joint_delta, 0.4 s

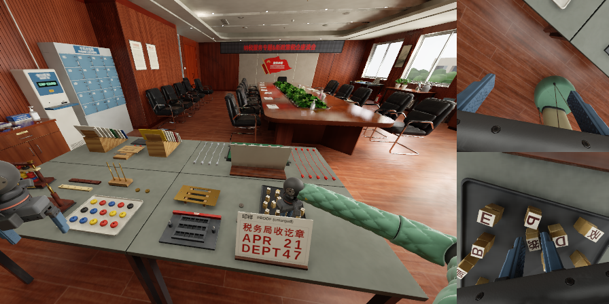R joints 15 65 -29 115 -117 89 -143, 599 -470 43, 0 0 -100, 4 100 0, 24. L joints 103 78 -104 125 -89 87 -134, 594 430 295, 0 0 -100, 0 -100 0, 110. Torso joints 753. Camera 147 -26 739, 84 -25 -48, -28 -96 0

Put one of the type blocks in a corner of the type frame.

R501499499498500500499476
